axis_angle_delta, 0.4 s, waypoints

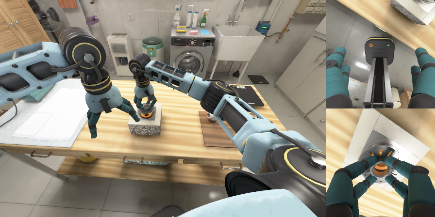R 562 -164 144, -1 0 -100, 0 100 0, 11, tips 19 -13 130, 19 14 130, -19 15 131, -19 -15 130. L 412 -13 276, 0 0 -100, 0 -100 0, 112, tips 19 66 131, 19 -66 131, -19 -66 131, -19 66 131. Base. Camera 127 -37 592, 61 -32 -72, -46 -89 0

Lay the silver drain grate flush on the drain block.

right position: 0.4 0.3 -0.1; rotation: 0.15 -0.99 0.05 0.6; gripper: 0.0; thumb: -0.1 1.3 -0.6; index: 0.0 -2.2 -1.1; middle: 0.0 -2.3 -1.1; ring: 0.0 2.4 -1.2
left position: 0.0 0.0 0.0
base: 0.0 0.0 0.0
